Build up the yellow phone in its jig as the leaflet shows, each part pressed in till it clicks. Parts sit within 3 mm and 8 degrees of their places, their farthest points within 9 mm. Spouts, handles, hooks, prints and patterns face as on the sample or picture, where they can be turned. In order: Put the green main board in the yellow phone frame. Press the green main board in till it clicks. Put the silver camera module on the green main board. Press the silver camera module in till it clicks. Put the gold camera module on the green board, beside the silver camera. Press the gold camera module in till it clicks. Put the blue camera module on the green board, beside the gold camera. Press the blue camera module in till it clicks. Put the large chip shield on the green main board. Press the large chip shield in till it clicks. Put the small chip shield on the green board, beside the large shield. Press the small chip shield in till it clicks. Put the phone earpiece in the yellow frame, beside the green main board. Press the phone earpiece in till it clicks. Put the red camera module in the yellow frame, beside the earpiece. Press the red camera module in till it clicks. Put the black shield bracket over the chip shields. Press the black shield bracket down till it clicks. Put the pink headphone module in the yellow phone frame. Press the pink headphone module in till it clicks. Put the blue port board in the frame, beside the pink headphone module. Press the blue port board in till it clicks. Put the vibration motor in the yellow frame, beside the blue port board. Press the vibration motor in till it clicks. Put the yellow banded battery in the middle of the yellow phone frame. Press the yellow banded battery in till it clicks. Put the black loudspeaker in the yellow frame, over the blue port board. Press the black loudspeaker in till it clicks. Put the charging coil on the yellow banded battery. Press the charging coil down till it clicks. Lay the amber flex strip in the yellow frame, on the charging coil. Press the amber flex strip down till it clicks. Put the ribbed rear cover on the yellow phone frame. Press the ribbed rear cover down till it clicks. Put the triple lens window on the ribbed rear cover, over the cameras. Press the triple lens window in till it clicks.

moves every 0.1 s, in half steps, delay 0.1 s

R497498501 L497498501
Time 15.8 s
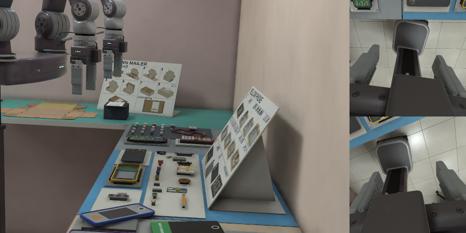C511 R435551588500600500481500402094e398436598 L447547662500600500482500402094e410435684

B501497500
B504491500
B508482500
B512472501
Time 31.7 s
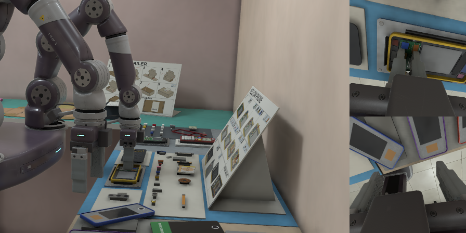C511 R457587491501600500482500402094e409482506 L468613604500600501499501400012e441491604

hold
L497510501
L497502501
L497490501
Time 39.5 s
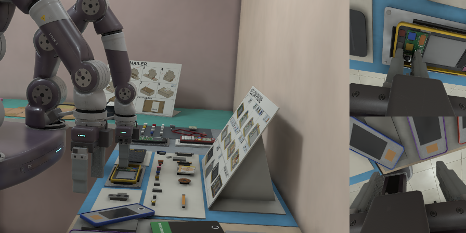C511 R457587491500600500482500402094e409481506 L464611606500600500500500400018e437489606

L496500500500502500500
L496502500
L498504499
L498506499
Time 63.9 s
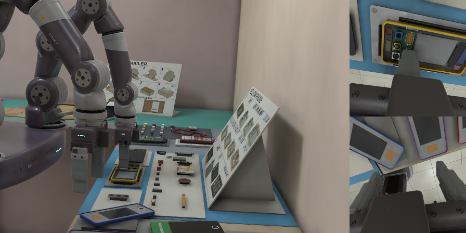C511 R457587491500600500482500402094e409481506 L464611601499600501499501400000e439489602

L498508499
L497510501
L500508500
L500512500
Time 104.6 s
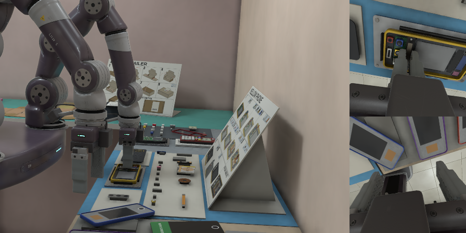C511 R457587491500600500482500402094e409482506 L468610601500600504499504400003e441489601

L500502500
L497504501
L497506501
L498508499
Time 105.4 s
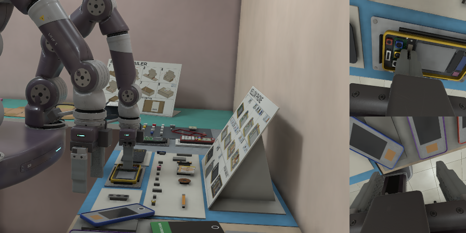C511 R457587491500600500482500402094e409482506 L468612601500600501499501400003e443490603

L498504499
L498500499
L498492499
L500484500498502499527
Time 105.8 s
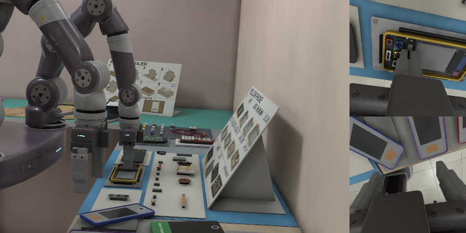C511 R457587491500600500482500402094e409482506 L468612601500600501499501400003e442490603

L501484503498512499500
L503488503500524500500
L509490504500532500500
L516490504500536500500
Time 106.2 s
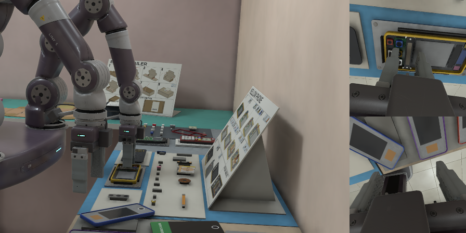C511 R457587491500600500482500402094e409482506 L468609602500600500487500401030e440488603

L519492506500536500500
L519492507500536500500
L520492508501536498500
L521494506501538498500
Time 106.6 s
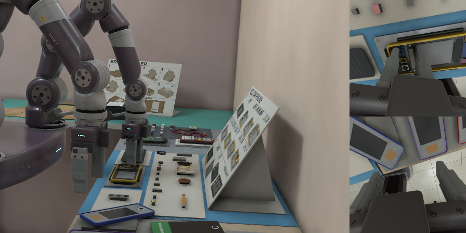C511 R457587491500600500482500402094e409482506 L473607603500600500461500408030e441488604

L521494506500538500500
L521494506500536500500
L520496508500536500500
L520498508500536500500
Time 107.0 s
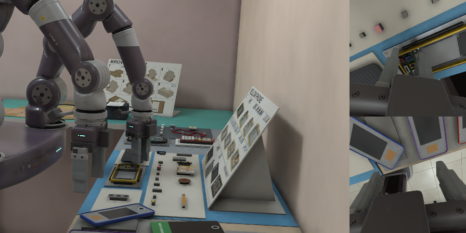C511 R457587491500600500482500402094e409482506 L478606604500600500437500422030e443489605

L521498506501536498500
L521498506501536498500
L521498506500536500500
L519500507500538500500
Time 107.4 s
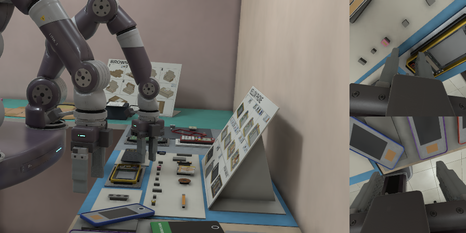C511 R457587491500600500482500402094e409482506 L482606606500600500419500441030e445490605

L520502508501538498500
L521504506501536498500
L521504506500536500500
L519504507500536500500
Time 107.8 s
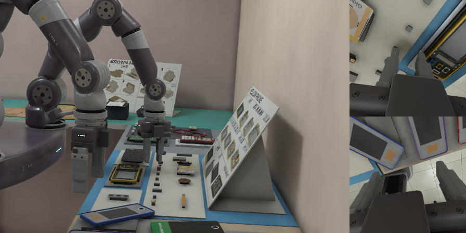C511 R457587491500600500482500402094e409482506 L487607607500600500406500466030e448492606

L517504507500536500500
L516504504501536498500
L510504502501530498500
L506504502501524498500
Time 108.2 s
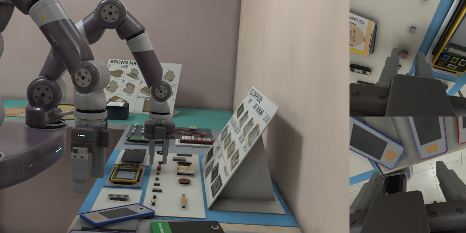C511 R457587491500600500482500402094e409482506 L491608609500600500400500492030e451494607

L501504503500514500500
hold
hold
L498498499
L498498499500500500489
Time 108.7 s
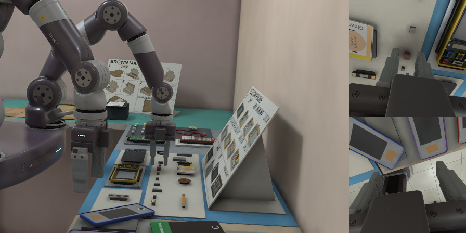C511 R457587491500600500482500402094e409482506 L492609609500600500400500500030e452495607

L498504499
L498512499500502500500
L498514499
L497510501
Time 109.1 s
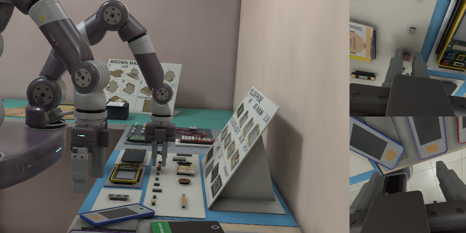C511 R457587491500600500482500402094e409482506 L492611609500600500400500501019e453496607

L497504501
hold
hold
L498498499500500500490
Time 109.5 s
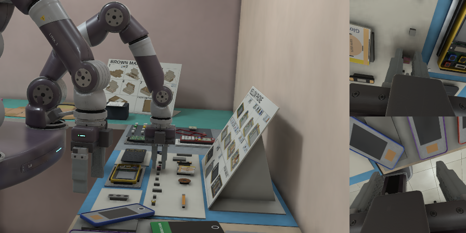C511 R457587491500600500482500402094e409482506 L492612609500600500400500501019e454496607

hold
hold
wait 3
L498494499
L498490499
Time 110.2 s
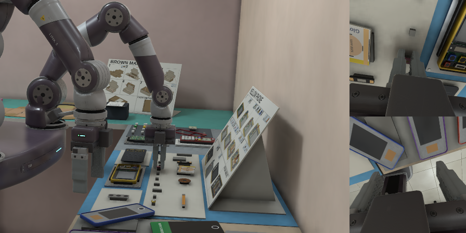C511 R457587491500600500482500402094e409482506 L492612609500600500400499501012e454496607

L497484501
L497482501500498500500
L495482496498488499500
L491484490496476500500
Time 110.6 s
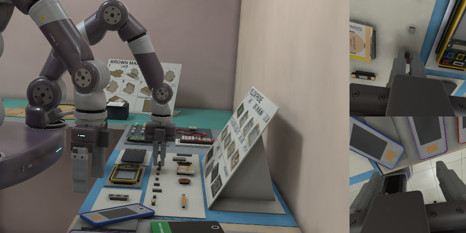C511 R457587491500600500482500402094e409482506 L492609609500600500400500501012e452495607

L484486485496468500500
L480486479496464500500
L476486473493464501500
L471486469492464503500
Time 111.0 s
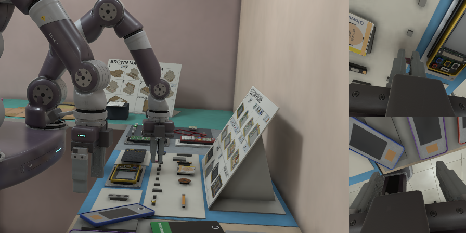C511 R457587491500600500482500402094e409482506 L489607606500600497402499479012e449492606

L471486471492462503500
L471488469495462502500
L471490469494464504500
L471492469492464503500
